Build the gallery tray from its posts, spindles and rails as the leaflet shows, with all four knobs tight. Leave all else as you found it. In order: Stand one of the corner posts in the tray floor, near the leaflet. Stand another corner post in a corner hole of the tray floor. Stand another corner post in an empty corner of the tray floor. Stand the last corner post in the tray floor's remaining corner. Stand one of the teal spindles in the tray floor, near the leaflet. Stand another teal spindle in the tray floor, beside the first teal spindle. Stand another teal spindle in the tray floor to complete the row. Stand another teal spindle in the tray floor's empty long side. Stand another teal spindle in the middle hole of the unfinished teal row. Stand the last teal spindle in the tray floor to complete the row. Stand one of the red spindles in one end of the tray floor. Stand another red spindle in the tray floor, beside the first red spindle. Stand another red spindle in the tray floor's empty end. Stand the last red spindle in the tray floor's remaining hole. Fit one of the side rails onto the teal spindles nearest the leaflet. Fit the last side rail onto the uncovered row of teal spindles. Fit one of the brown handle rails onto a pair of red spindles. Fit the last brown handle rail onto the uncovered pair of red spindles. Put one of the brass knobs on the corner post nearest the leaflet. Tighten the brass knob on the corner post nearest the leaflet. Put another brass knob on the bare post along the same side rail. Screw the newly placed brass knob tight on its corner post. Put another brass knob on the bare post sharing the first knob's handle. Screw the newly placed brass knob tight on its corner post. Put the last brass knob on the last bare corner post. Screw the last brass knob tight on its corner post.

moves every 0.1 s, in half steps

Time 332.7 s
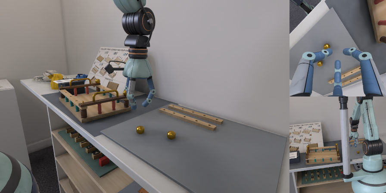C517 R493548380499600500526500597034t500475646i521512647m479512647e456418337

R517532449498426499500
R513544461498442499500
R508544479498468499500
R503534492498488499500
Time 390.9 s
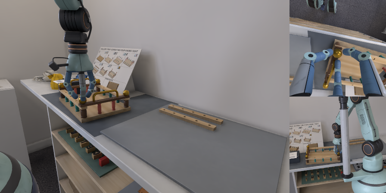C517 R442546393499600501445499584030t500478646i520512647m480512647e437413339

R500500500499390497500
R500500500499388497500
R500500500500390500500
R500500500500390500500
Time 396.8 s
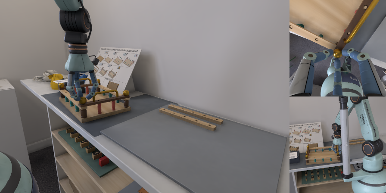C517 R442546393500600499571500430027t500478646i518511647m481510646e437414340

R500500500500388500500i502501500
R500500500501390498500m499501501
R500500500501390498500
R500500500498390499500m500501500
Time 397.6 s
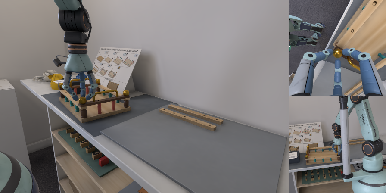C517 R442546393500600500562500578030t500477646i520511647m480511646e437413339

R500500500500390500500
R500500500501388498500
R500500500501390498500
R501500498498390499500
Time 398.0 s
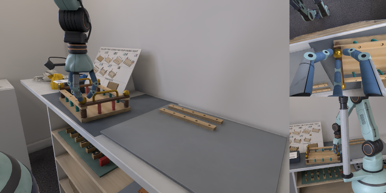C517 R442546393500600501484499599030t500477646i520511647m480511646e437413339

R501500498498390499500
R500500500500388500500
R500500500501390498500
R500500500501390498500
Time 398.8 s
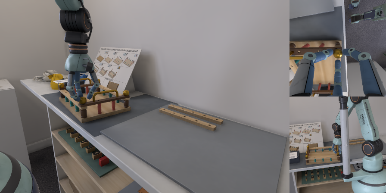C517 R442546393499600500401499484030t500477646i520511647m480512646e437413339

R500504500500388500500
R500508500498390499500
R500510500501390498500
R500510500501398498500
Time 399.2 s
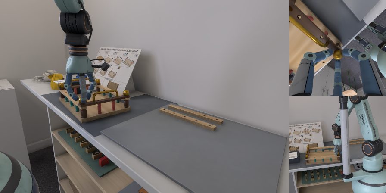C517 R442548393500600500454500411030t500477646i520511647m480512646e437414341

R501506498500436500500
R500502500500478500500
hold
hold
Rt500504500i496498500m504498500
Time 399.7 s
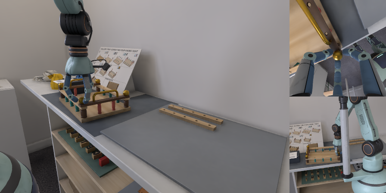C517 R442548393500600500472500404030t500477646i520511647m480511646e437414341

hold
Rt500504500i496498500m504498500
Rt500499500i496497500m500499500
R500500500500508500500t500502499i498499499m502498499
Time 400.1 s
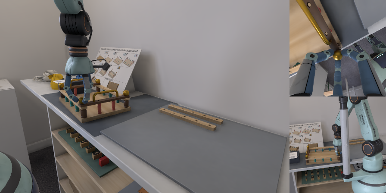C517 R442548393500600500471500404024t500479647i517510647m482510647e437414341

R500500500500546500500t500505498i494496497m507496497
R500500500500588500500t500507497i492496496m509495496
R500500500499606502500t500507497i492496496m509494496
R500500500501608503500t500507497i491496495m509493495
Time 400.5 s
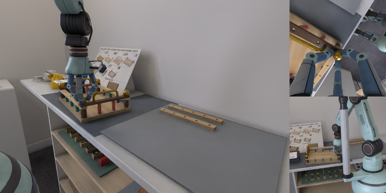C517 R442548393499600500419499441022t500481646i516509646m484510647e437414341

R500500500500610500500t500508497i489495495m510493495
R500500500500610500500
R500500500500610500500
R502500501502612501500m510492495
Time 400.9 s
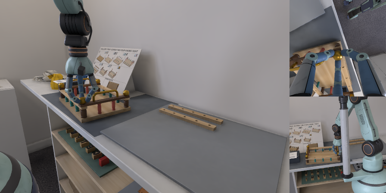C517 R442548393500600500402500520022t500481646i516509646m484510646e437414341

R502500501502612501500i489495495
R500500500499612502500
R500500500499610502500
R502500501500610500500
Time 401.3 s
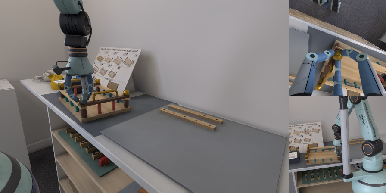C517 R442548393500600500449500586022t500481646i516509646m484510647e437414341

R502500501502610501500
R502500501502612501500
R503500499499612502500
R500500500499610502500
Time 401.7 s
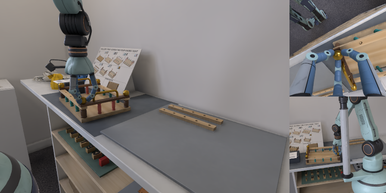C517 R442548393500600500520500598022t500481646i517509647m484510647e437414341

R500500500502610501500
R501500498502612501500
R501500498500612500500
R501500498499610502500
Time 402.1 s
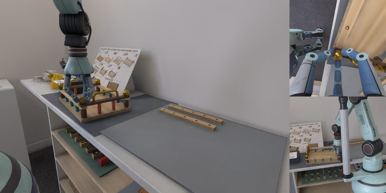C517 R442548393501600500591499541022t500481646i517509647m484510647e437414341

R501500498501610503500
R501500498500610500500
R500500500500612500500i488496494
R500500500500610500500
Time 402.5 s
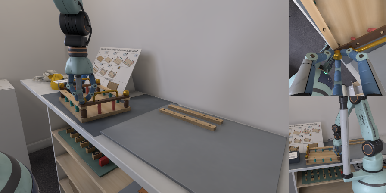C517 R442548393501600500592499460021t500481646i516507646m484510647e437414341

R501500498500612500500i488498494m509491494
R500500500501612503500
R500500500501610503500
R501500498500604500500
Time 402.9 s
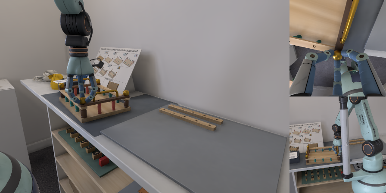C517 R442548393500600500542500409021t500481646i515509646m483509646e437414341

R500500500500566500500
Ri490496496m511494495
Rt500507497i492497497m509494496
Rt500506498i494497498m508495497
Rt500504498i495498498m506496497
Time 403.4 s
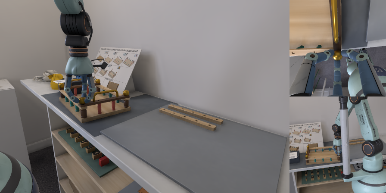C517 R442548393500600500514500401022t500481646i515510646m483509647e437414341

R500496500t500501499i498499499m502499499
R500494500500492500500t500499500i501500500m499500500
R500490500500454500500t500497500i502501500m498501500
R500486500498412499500
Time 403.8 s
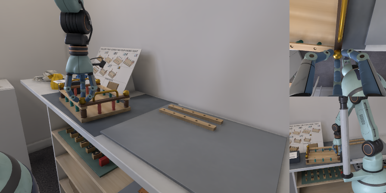C517 R442547393500600500528500404025t500479646i517510646m481509647e437414340

R500492500499392497500
R500498500501392498500i502501500m499501500
R498500499500390500500i502501500
R500500500500390500500m500501500
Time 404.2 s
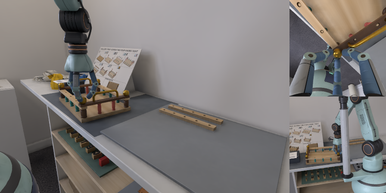C517 R442546393501600500594499465029t500477646i519511646m480510647e437414340

R500500500500390500500m500501500
R500500500498390499500i501500500
R500500500498390499500
R500500500500390500500
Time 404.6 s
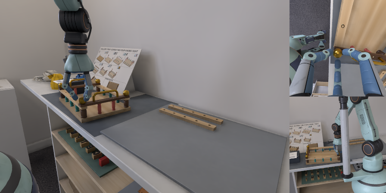C517 R442546393501600500588500547029t500477646i520511646m480511647e437414340

R500500500500390500500
R500500500500390500500
R500500500500390500500
R500500500501390498500
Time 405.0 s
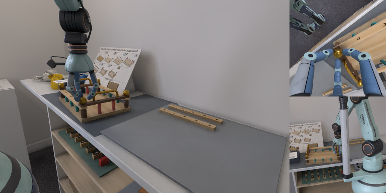C517 R442546393500600501525499597029t500477646i520511646m480511647e437413339

R500500500501388498500
R500500500498390499500
R500500500498390499500
R500500500500390500500
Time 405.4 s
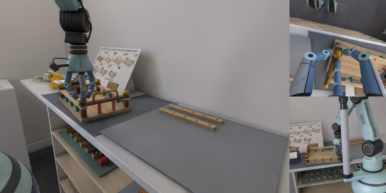C517 R442546393500600500445499583029t500477646i520511646m480511647e437413339

R500500500500390500500
R500500500501390498500
R500500500501390498500
R500500500499390497500
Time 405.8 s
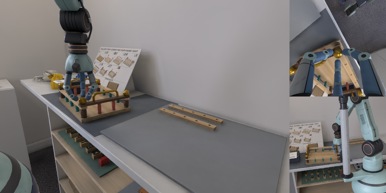C517 R442546393499600500401499515029t500477646i520511646m480511647e437413339

R500500500498390499500
R500502500500388500500
R500504500500390500500
R500508500501390498500
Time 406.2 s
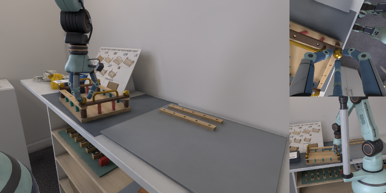C517 R442546393499600500416499445029t500477646i520511646m480511647e437414340

R500510500501390498500
R500510500498396499500
R500506500500436500500
R500502500500478500500
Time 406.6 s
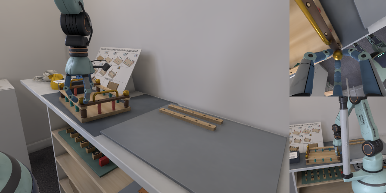C517 R442548393499600499472499404029t500477646i520511646m480511647e437415342

hold
R500500500500500500500
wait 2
Rt500505500i496498500m505497500
hold
